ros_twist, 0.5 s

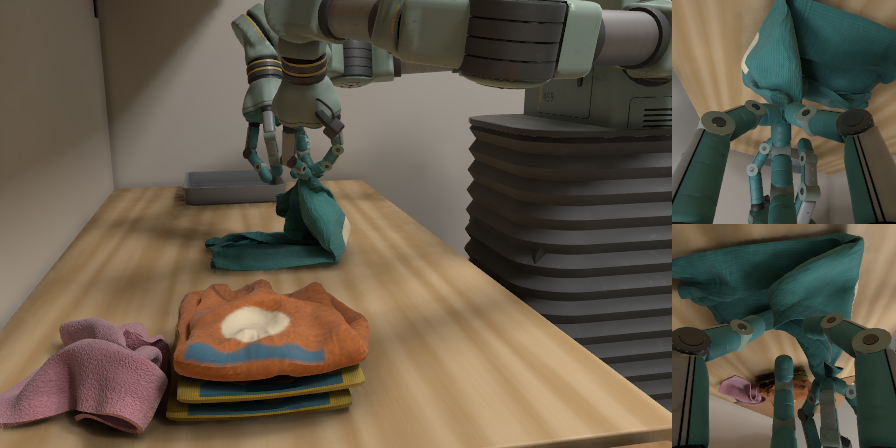R 570 -44 127, -8 38 -92, -72 62 32, 37, tips 0 -27 146, 23 13 146, -23 13 146. L 536 53 144, -9 -42 -90, 69 63 -36, 1, tips 0 9 144, 7 -6 143, -5 -6 143. Base. Camera 667 963 289, -18 -95 -24, -98 19 0

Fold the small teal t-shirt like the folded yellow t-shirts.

right_twist: {linear: {x: 0.005, y: 0.019, z: -0.047}, angular: {x: 0.04, y: -0.02, z: 0.00}}
right_gripper: {position: 0.042}
right_thumb: {thumb_x: 0.000, thumb_y: 0.000, thumb_z: 0.000}
right_index: {index_x: 0.000, index_y: 0.000, index_z: 0.000}
right_middle: {middle_x: 0.000, middle_y: 0.000, middle_z: 0.000}
left_twist: {linear: {x: 0.000, y: 0.000, z: -0.001}, angular: {x: -0.02, y: 0.00, z: 0.00}}
left_gripper: {position: 0.017}
left_thumb: {thumb_x: 0.000, thumb_y: 0.000, thumb_z: 0.000}
left_index: {index_x: 0.000, index_y: 0.000, index_z: 0.000}
left_middle: {middle_x: 0.000, middle_y: 0.000, middle_z: 0.000}
cmd_vel: {linear: {x: 0.000, y: 0.000}, angular: {z: 0.000}}
